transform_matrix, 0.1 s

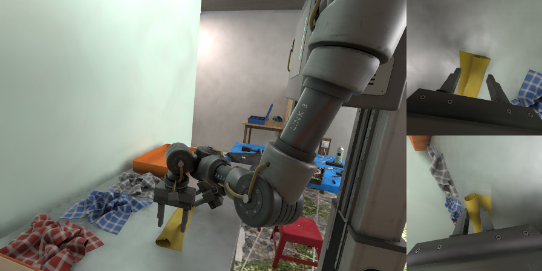R 427 -49 26, 82 6 -57, -57 -4 -82, 24. L 416 136 51, 5 0 -100, 100 8 5, 59. Base. Camera 201 670 452, 25 -94 -21, -96 -27 8
right matrix: 0.074 -0.573 0.816 0.427 -0.997 -0.041 0.062 -0.049 -0.002 -0.819 -0.574 0.026; gripper: 0.024
left matrix: -0.082 0.996 0.046 0.416 0.997 0.082 0.000 0.136 -0.004 0.046 -0.999 0.051; gripper: 0.059
base: 0.000 0.000 0.000

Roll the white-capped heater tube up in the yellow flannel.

right matrix: 0.074 -0.574 0.815 0.427 -0.997 -0.040 0.063 -0.050 -0.003 -0.818 -0.575 0.026; gripper: 0.021
left matrix: -0.083 0.997 0.002 0.417 0.997 0.083 0.000 0.136 0.000 0.002 -1.000 0.046
